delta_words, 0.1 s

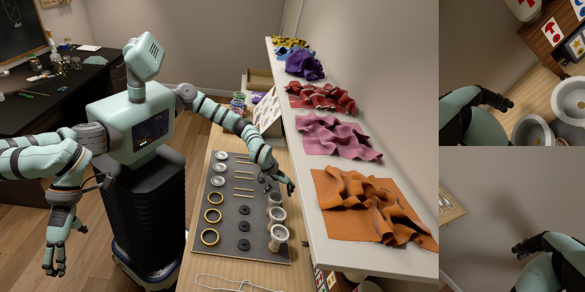R -284 531 291, 0 100 0, -9 0 -100, 81, tips 13 -10 103, 18 89 104, 3 90 105. L 279 704 648, 0 100 0, -100 0 0, 81, tips 13 11 103, 19 -86 105, 6 -90 105. Base. Camera 852, 4 61 79, 100 -7 0

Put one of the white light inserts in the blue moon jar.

L left 2 down 10 close 2t500494501i501500500m500503500 B500500500
